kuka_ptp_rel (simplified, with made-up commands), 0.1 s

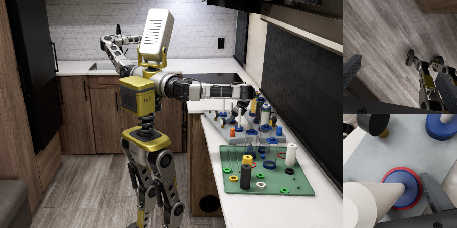R joints 86 42 -107 75 -56 64 -86, 490 -179 55, -14 47 -87, 96 29 0, 60. L joints -7 116 17 106 117 -91 22, 359 396 295, 0 0 -100, 0 -100 0, 110. Torso joints 479. Base. Camera -1020 -1314 862, 62 69 -38, 74 -67 -1

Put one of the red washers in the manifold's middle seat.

R: PTP_REL {A1 -0.03, A2 0.00, A3 -0.01, A4 0.06, A5 -0.03, A6 -0.06, A7 0.04}
R: GRIP(50.6)
